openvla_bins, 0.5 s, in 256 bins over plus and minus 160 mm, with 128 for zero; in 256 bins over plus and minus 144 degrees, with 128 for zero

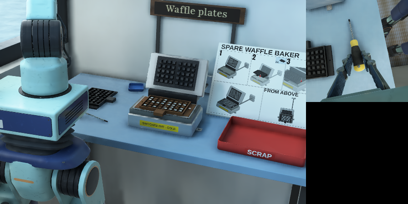R -326 5 1657, 34 90 26, -25 36 -90, 32. Base. Camera 713, 4 -92 -39

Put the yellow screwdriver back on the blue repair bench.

123 145 136 128 128 128 48 128 128 128
